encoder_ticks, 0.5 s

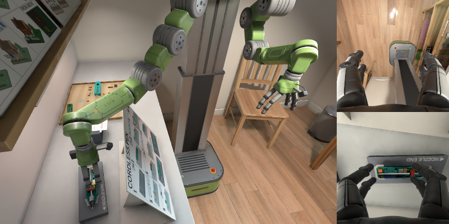R joints 53 41 -3 49 146 106 87, 407 -634 69, -1 0 -100, 99 12 -1, 84, tips 19 -50 147, 18 50 147, -18 51 147, -18 -50 147. L joints -5 -55 85 86 111 158 -154, 348 172 239, 0 0 -100, 0 -100 0, 126, tips 18 74 147, 18 -74 147, -18 -74 147, -18 74 147. Torso joints 825. Base. Camera 887 -479 734, -75 21 -63, 23 97 5
2650,2512,2019,2603,3709,3249,3034,84,19,-50,147,18,50,147,-18,51,147,-18,-50,147,1989,1425,3016,3028,3314,3846,300,126,18,74,147,18,-74,147,-18,-74,147,-18,74,147,825,0,0,2048

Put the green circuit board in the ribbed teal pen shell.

2716,2424,2103,2721,3623,3414,2881,76,19,-46,147,18,46,147,-18,46,147,-18,-45,147,1988,1424,3016,3029,3313,3846,301,126,18,74,147,18,-74,147,-18,-74,147,-18,74,147,825,0,0,2048
